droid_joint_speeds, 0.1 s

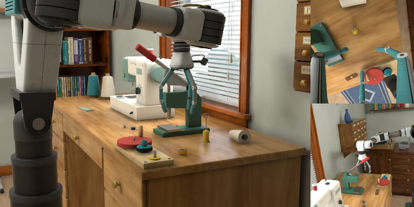R joints 83 5 -86 88 82 -96 -130, 558 119 129, -3 -5 -100, -84 -54 5, 103, tips 0 -58 199, 50 29 200, -50 29 200. Torso joints 344. Base. Camera -235 -1136 395, 47 87 -16, 88 -48 -1

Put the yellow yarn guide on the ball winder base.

[0.10, -0.11, -0.02, -0.67, 0.07, 0.16, -0.75, 0.41, 0.000, 0.000, 0.000, 0.000, 0.000, 0.000, 0.000, 0.000, 0.000, 0.002, 0.000, 0.000, 0.00]
